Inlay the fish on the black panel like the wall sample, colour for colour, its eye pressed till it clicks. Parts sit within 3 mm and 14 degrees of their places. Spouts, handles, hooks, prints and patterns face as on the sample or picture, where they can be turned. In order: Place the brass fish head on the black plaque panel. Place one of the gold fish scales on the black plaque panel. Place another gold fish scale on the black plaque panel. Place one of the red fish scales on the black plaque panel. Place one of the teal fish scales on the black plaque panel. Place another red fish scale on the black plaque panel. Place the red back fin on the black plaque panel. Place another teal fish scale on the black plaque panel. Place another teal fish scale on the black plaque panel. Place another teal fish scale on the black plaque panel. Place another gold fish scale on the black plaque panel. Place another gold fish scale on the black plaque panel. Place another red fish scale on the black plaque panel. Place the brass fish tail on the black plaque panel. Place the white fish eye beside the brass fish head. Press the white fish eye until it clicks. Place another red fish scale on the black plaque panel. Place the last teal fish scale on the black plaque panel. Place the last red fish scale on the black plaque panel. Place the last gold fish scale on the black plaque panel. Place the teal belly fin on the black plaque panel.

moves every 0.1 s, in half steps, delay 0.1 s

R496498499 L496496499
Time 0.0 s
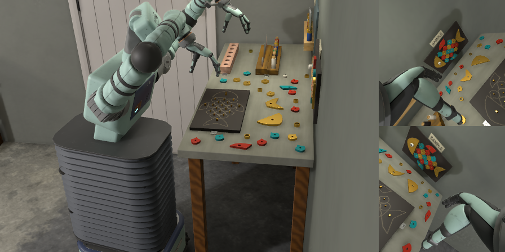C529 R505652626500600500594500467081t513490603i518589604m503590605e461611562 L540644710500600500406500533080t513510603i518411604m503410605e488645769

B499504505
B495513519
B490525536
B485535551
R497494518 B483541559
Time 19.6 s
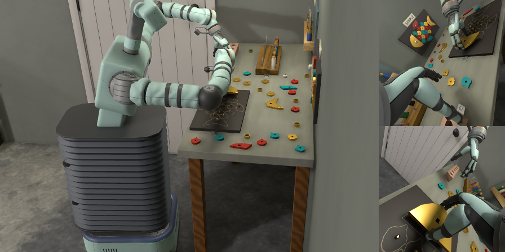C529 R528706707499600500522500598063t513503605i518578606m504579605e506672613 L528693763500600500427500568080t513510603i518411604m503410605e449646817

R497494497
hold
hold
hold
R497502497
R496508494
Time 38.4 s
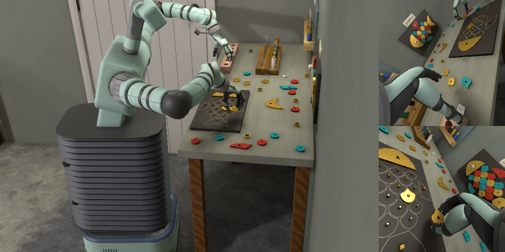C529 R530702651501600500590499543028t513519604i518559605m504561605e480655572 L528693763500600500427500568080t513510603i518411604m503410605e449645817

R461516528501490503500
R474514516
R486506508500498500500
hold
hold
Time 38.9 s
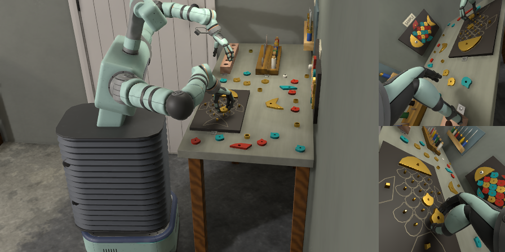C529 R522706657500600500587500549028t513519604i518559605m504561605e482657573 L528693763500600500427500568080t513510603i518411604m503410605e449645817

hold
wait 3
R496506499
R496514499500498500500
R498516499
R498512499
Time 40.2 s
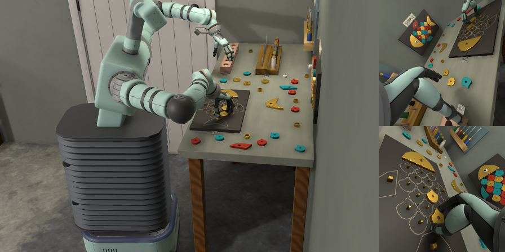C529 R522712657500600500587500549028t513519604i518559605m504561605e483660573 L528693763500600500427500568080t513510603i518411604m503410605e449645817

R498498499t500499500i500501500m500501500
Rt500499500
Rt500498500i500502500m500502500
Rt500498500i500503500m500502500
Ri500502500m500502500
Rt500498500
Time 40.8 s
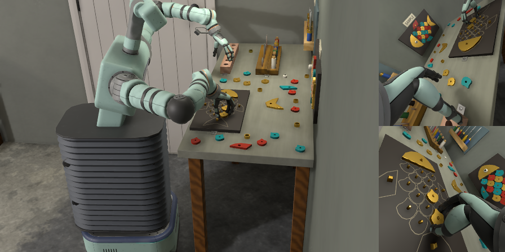C529 R522712657500600500587500549035t513516605i518563605m504564606e483661573 L528693763500600500427500568080t513510603i518411604m503410605e449645817

Ri500501500
R496492499
R496486499
R498478499
R501470498
R504466491
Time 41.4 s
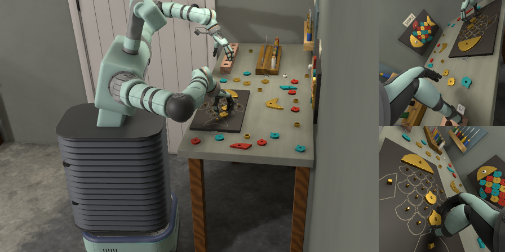C529 R522708657500600500587500549037t513515605i518563605m504564606e482659573 L528693763500600500427500568080t513510603i518411604m503410605e449645817

R507468481t500499500i500502500m500501500
R516478470500498500500
R526492455
R538498436500496500500t500499500
R545498423500494500500
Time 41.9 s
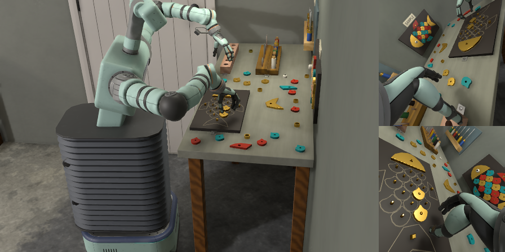C529 R527703648500600500586500551039t512514605i518565605m504565606e477656569 L528693763500600500427500568080t513510603i518411604m503410605e449645817

R549498418
R550500417500496500500
R550500417500494500500
R551498419501494498500
R551498419499496497500
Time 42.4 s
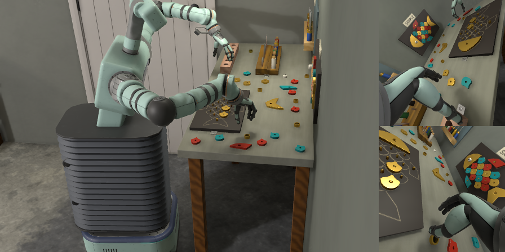C529 R542704626499600501584500555039t512514605i518565605m504565606e468657563 L528693763500600500427500568080t513510603i518411604m503410605e449645817

R549504420498496499500e506506502
R540516432498496499500
R529528447498496499500
R520526465
R512516481
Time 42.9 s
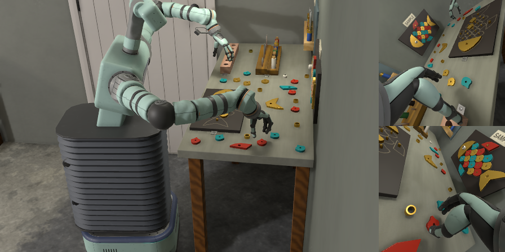C529 R553709608499600500581500558039t512514605i518565605m504565606e468659563 L528693763500600500427500568080t513510603i518411604m503410605e449645817

R503506493
hold
hold
R498496499
hold
hold
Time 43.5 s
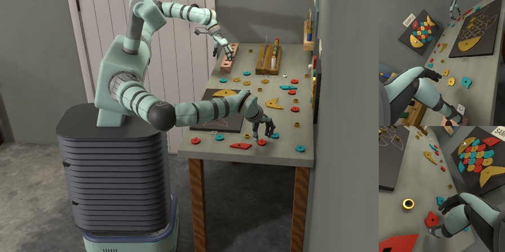C529 R554710606499600500581500558039t512514605i518565605m504565606e469661563 L528693763500600500427500568080t513510603i518411604m503410605e449645817

hold
R497502501
R496510500501498498500
R496516500
R497518501t500503500i500498500m500497500
R497516501t500505500i500495500m500494500
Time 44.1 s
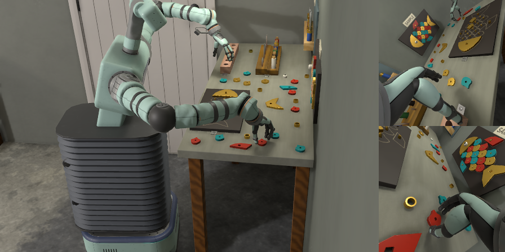C529 R554713606500600500581500559039t512514605i518565605m504565606e469662563 L528693763500600500427500568080t513510603i518411604m503410605e449645817

R498512499t500505500
Rt500505500i500495500m500495500
Rt500501500i499500500m500499500
Rt500505499i500499500m500498499
Rt501509498i500496499m500497499
Rt501510498m500496499
Rt501510498i500495499m500495499
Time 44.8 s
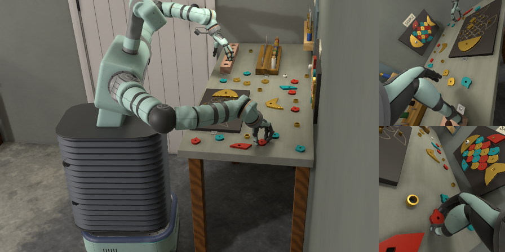C529 R554715606500600500581500559029t513519604i518559605m504560605e469663563 L528693763500600500427500568080t513510603i518411604m503410605e449645817

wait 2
R497494501
R498486499
R498474499
R497466501
R493462508
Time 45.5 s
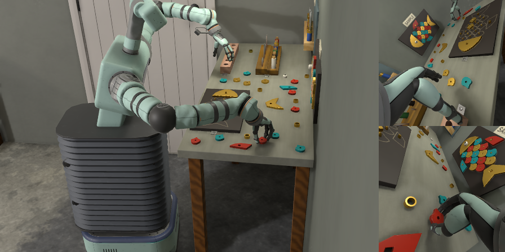C529 R554712606500600500581500559028t513519604i518559605m503560606e469662563 L528693763500600500427500568080t513510603i518411604m503410605e449645817

R490460515500502500500
R480460529
R472462545500502500500
R461476562500504500500
R454488574500504500500
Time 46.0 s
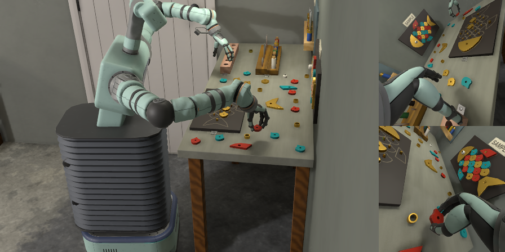C529 R548703616500600500582500557028t513519604i518559605m503560606e467657563 L528693763500600500427500568080t513510603i518411604m503410605e449645817

R450494579500504500500
R449498581500504500500
R451496582502504501500
R450496579502504501500e531494521
R450496579502504501500t499509498e534494522
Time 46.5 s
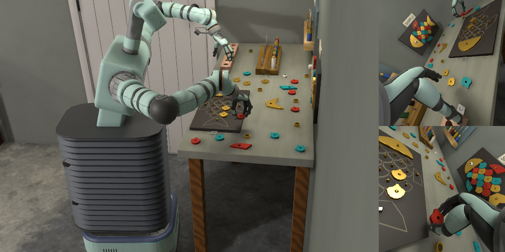C529 R536702636501600500584500554028t513519604i518559605m503560606e470656565 L528693763500600500427500568080t513510603i518411604m503410605e449645817

R450496579502504501500e543498532
R450496579500504500500
R450496577500504500500
R459506566501504503500
R467514551
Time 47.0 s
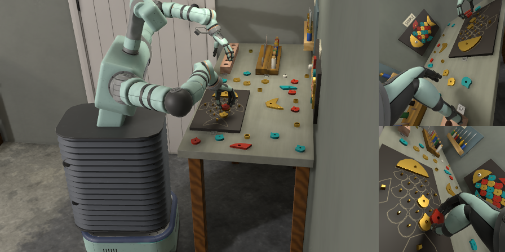C529 R523703658501600499586500550028t512519604i518559605m503560606e481654573 L528693763500600500427500568080t513510603i518411604m503410605e449646817

R476514534502502501500
R486512520
R491506507
hold
hold
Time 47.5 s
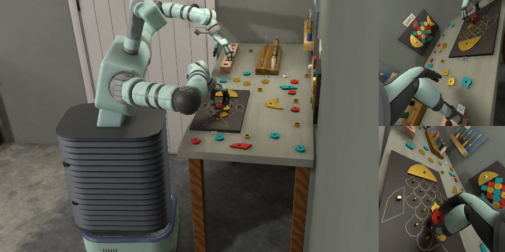C529 R519706665500600500587500549028t512519604i518559605m503560606e488656579 L528693763500600500427500568080t513510603i518411604m503410605e449646817

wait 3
R498496499
hold
hold
R498506499500502500500
R501514498t501509498m500494498
R499512497
R498506499
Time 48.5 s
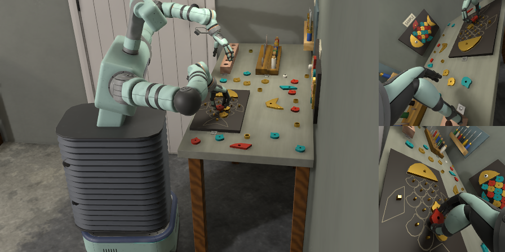C529 R519708665500600500588500548028t512519604i518559605m503560606e488657579 L528693763500600500427500568080t513510603i518411604m503410605e449646817

R498502499
R498500499t501507499i499497499m501496499
Rt500502500i500499500m500499500
Rt500499500i500501500m500501500
Rt500499500m500501500
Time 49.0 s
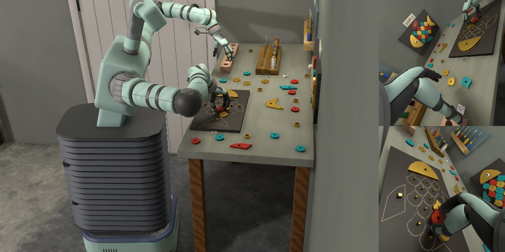C529 R519709665500600500588500548029t513518604i518559605m504560605e489658579 L528693763500600500427500568080t513510603i518411604m503410605e449646817

Rt500498500i500502500m500502500
Rt500498500i500503500m500503500
Ri500503500
hold
Ri500502500
R496492499
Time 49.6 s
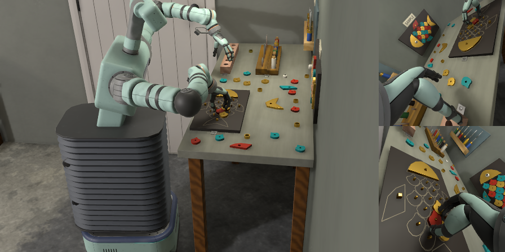C529 R519709665500600500588500548036t513515604i518563605m503564606e489658579 L528693763500600500427500568080t513510603i518411604m503410605e449646817

R499486497
R506478491
R510472485t500498500i500502500m500502499
R524474471501502498500
R538482457t500498500m500502500
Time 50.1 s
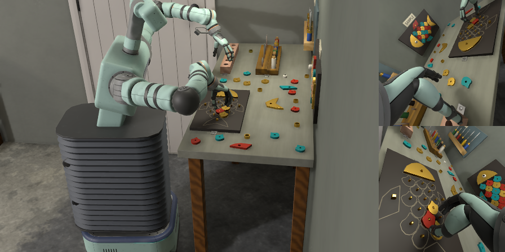C529 R522704661500600500588500548039t513514604i518565605m503565605e486655577 L528693763500600500427500568080t513510603i518411604m503410605e449646817

R551490441500502500500
R565494429
R569498424500502500500
R569498424
R569498424499502497500
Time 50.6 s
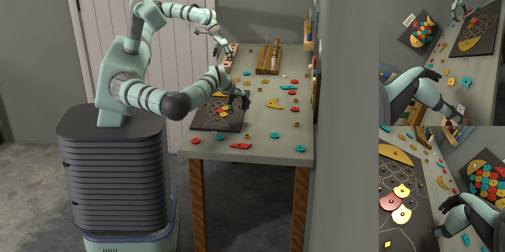C529 R538704645500600500588500547041t513513604i518566605m503567605e479656571 L528693763500600500427500568080t513510603i518411604m503410605e449646817

R569498424
R569498424498502499500
R569500424498504499500
R569498424
R568498426
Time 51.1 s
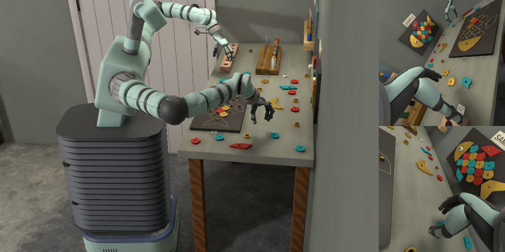C529 R558704624500600500589500545041t513513604i518566605m503567605e477659569 L528693763500600500427500568080t513510603i518411604m503410605e449646817

R568498426501502498500
R570498426
R570498426498502499500
R567502428
R556516440499502497500
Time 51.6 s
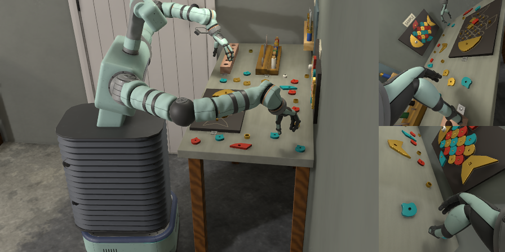C529 R577704603499600501590500544041t513513604i518566605m503567605e484664574 L528693763500600500427500568080t513510603i518411604m503410605e449646817

R544528455
R529526471
R515516484
R504506495
R498498499498502499500
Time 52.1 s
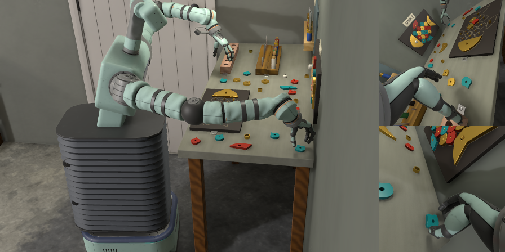C529 R587710593500600501590500543041t513513604i518566605m503567605e493669584 L528693763500600500427500568080t513510603i518411604m503410605e449646817

hold
hold
hold
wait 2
R495498502
hold
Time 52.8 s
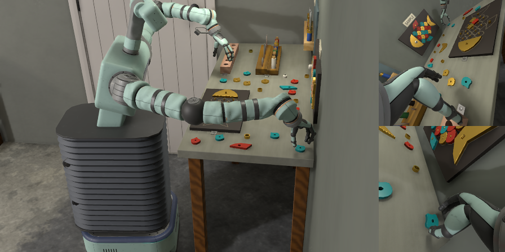C529 R587710593500600500590500543041t513513604i518566605m503567605e493669585 L528693763500600500427500568080t513510603i518411604m503410605e449646817

hold
hold
R494502500
R491508501499498502500
R493514502
R496518500500500500500t500503500i500498500m500497500
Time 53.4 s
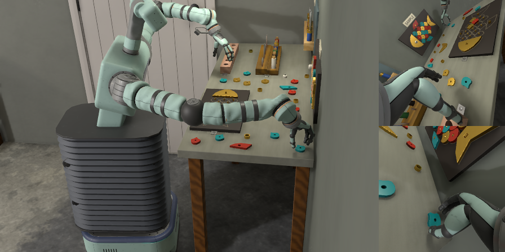C529 R586712593500600500590501543041t513513604i518566605m503567605e493670584 L528693763500600500427500568080t513510603i518411604m503410605e449646817

R497516501t500505500i500495500m500495500
R497510501t500505500m500495500
Rt500505500i500496500m500495500
Rt500501500i500496500m500495500
Rt500503499i500499500m500499499
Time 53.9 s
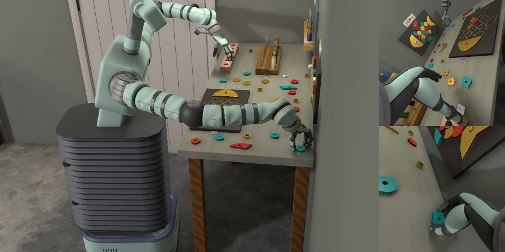C529 R586715593500600500590500543032t513517605i518561605m503562605e493672584 L528693763500600500427500568080t513510603i518411604m503410605e449646817

Rt500507498i500497499m500498499
Rt501510498
Ri500496499m500497499
Rt500508499m500496500
hold
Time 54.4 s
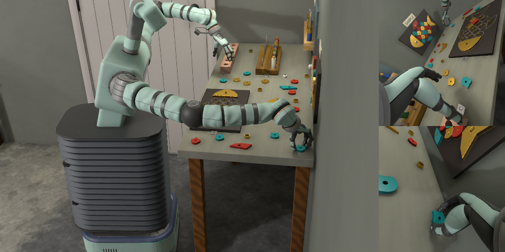C529 R586715593500600500590500543029t513519604i518560605m503562605e493672584 L528693763500600500427500568080t513510603i518411604m503410605e449646817

R496492499i499496500
R496486499
R498474499
R495466502e504480506
R487460510500502500500
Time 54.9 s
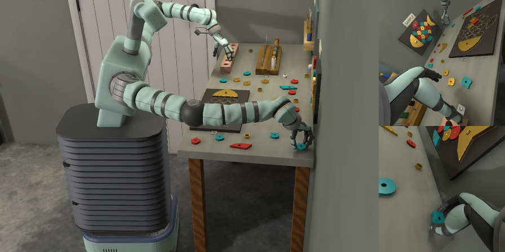C529 R586712593500600500590500543029t513519604i518559605m503562606e493670584 L528693763500600500427500568080t513510603i518411604m503410605e449646817

R482460519500504500500
R469460535500506500500
R456462551500508500500
R442476565500512500500
R434488575502516501500
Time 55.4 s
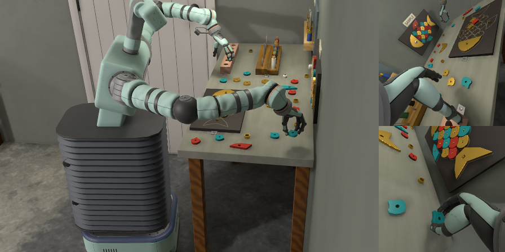C529 R579703602500600499593500538029t513519604i518559605m503562606e487663577 L528693763500600500427500568080t513510603i518411604m503410605e449645817

R430494580502516501500
R432496581502516501500m501495498
R432496581502516501500
R432496581502516501500
R432496581501516503500e512482513
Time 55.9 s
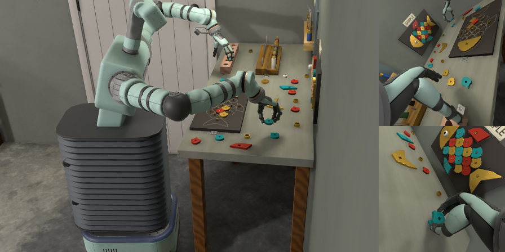C529 R560702624500600500597500522029t513519604i518559605m503562605e480657571 L528693763500600500427500568080t513510603i518411604m503410605e449645817

R432496581499516502500e520482521
R432496581500518500500e526482527
R432494579502518501500
R432496579501516503500
R435498578499516502500
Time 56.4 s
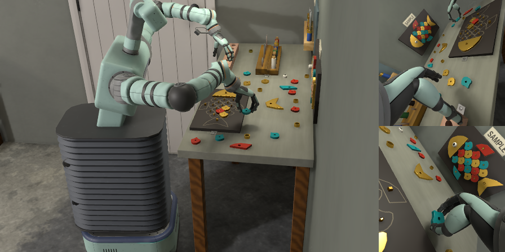C529 R540702649500600500600500505029t513519604i518559605m503561605e486651579 L528693763500600500427500568080t513510603i518411604m503410605e449646817

R441504569500514500500
R449512557502512501500
R465516540
R478514524502504501500
R487506510
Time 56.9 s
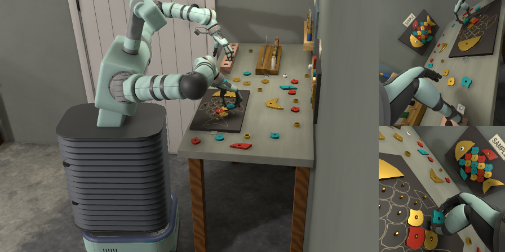C529 R529705662500600500600500496029t513519604i518559605m503561605e494648589 L528693763500600500427500568080t513510603i518411604m503410605e449646817

hold
Rt499508498m501496499
hold
hold
hold
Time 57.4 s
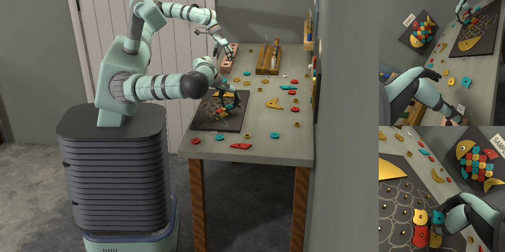C529 R528706663500600500600500495029t512519604i518559605m503562605e495648591 L528693763500600500427500568080t513510603i518411604m503410605e449646817

hold
hold
hold
R500498496
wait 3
R498504499500492500500
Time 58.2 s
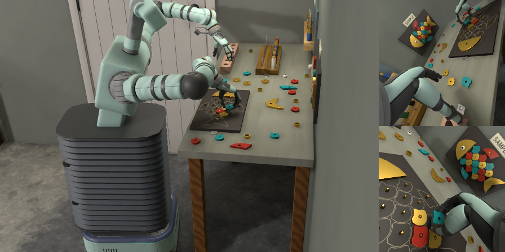C529 R529706663500600500600500495029t512519604i518559605m504562605e495648590 L528693763500600500427500568080t513510603i518411604m503410605e449646817

R500512500498486499500
R498512499500490500500
R498506499
R498502499
R498502499t501506499i500497499m500497499
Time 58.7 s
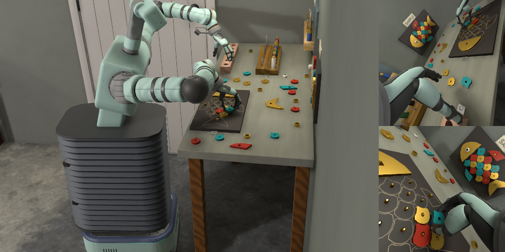C529 R529709663500600500600500502029t512519604i518559605m504562605e495651589 L528693763500600500427500568080t513510603i518411604m503410605e449646817

Rt500502500i500499500m500499500
Rt500499500i500501500m500501500
Rt500499500i500502500m500501500
Rt500498500i500502500m500502500
Rt500498500i500503500m500502500
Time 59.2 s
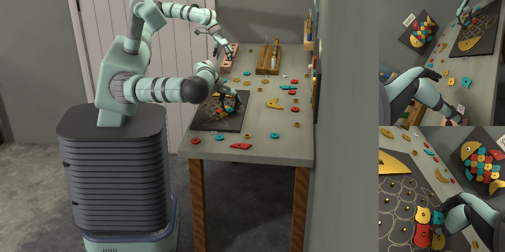C529 R529710663500600500600500502032t512517604i518560605m503563605e495652589 L528693763500600500427500568080t513510603i518411604m503410605e449646817

Rt500497500i500504500
hold
hold
R496492499
R499484497t501499500
